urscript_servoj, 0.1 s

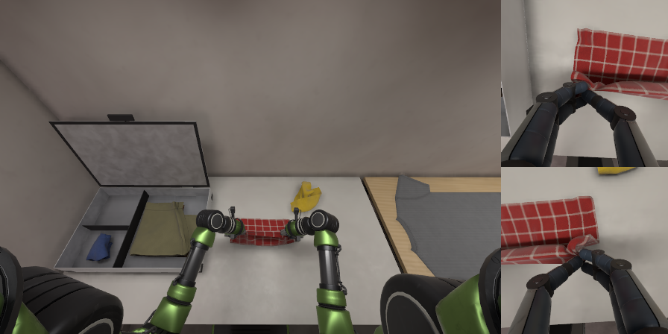R joints 6 -16 114 41 -93 85, 387 -180 135, 14 0 -99, -1 -100 0, 0, tips 0 -11 145, 12 1 146, -12 1 146. L joints -16 -14 111 37 -80 102, 392 68 135, 14 0 -99, -1 -100 0, 0, tips 0 4 145, 12 -4 147, -12 -1 146. Torso joints 780. Base. Head 0 52. Camera 107 0 979, 62 0 -79, 0 -100 0
servoj([0.1087, -0.2864, 1.9814, 0.7107, -1.6170, 1.4850]) # right
rq_move(255) # right
set_thumb([0.000, -0.011, 0.145]) # right
set_index([0.012, 0.001, 0.146]) # right
set_middle([-0.012, 0.001, 0.146]) # right
servoj([-0.2860, -0.2415, 1.9453, 0.6392, -1.3925, 1.7765]) # left
rq_move(255) # left
set_thumb([0.000, 0.004, 0.145]) # left
set_index([0.012, -0.004, 0.147]) # left
set_middle([-0.012, -0.001, 0.146]) # left
set_torso([0.780])
set_base([0.000, 0.000, 0.0000])
set_head([0.0015, 0.9059])

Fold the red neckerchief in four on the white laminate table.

servoj([0.0978, -0.2023, 1.8764, 0.7073, -1.6147, 1.4969]) # right
set_thumb([0.000, 0.001, 0.139]) # right
set_index([0.012, -0.007, 0.142]) # right
set_middle([-0.012, -0.007, 0.142]) # right
servoj([-0.2548, -0.1587, 1.8374, 0.6541, -1.4114, 1.7528]) # left
set_thumb([0.000, -0.010, 0.138]) # left
set_index([0.012, 0.009, 0.141]) # left
set_middle([-0.012, 0.008, 0.141]) # left
